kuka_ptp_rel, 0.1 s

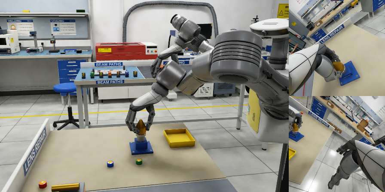R joints 100 61 -56 113 -94 90 -118, 509 -83 1043, 0 0 -100, 97 24 0, 104, tips 9 -10 133, 25 112 135, 7 113 135, -11 113 131. L joints 113 77 -109 138 64 -75 112, 568 249 908, 0 -1 -100, -92 -39 0, 29, tips 15 -29 134, 26 -74 135, 7 -75 135, -11 -69 131. Torso joints 525. Camera 396 1100 1282, 18 -94 -28, -98 -18 0

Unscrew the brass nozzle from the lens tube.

L: PTP_REL {A1 0.86, A2 -3.63, A3 0.51, A4 -2.74, A5 6.44, A6 -4.98, A7 9.38}
L: GRIP(14.8)
